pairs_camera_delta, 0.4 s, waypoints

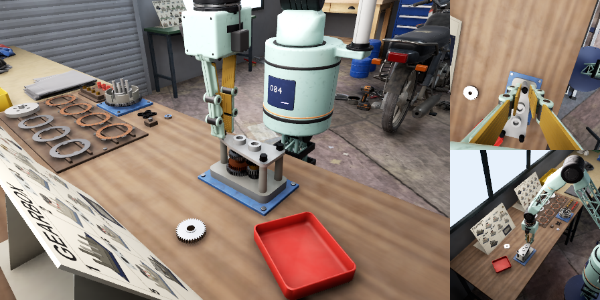R -6 -58 688, 3 86 51, 59 -43 68, 22. Base. Camera 1245, -3 -86 -50

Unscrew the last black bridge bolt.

position x=+0 y=+0 z=+0 rotation rx=+1.0 ry=+34.0 rz=+19.9 | base forward=+0 left=-1 turn_left=+0.0
